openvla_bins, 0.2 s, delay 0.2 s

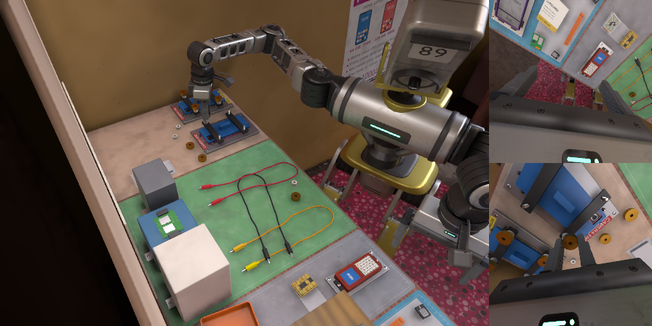R -125 -165 1158, 0 70 71, -5 71 -70, 25. L 335 171 637, 1 70 71, -79 -44 43, 110. Base. Camera 794, -1 -70 -71

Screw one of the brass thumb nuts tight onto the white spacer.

128 128 128 129 128 128 0 128 128 128 128 128 128 255 128 128 128
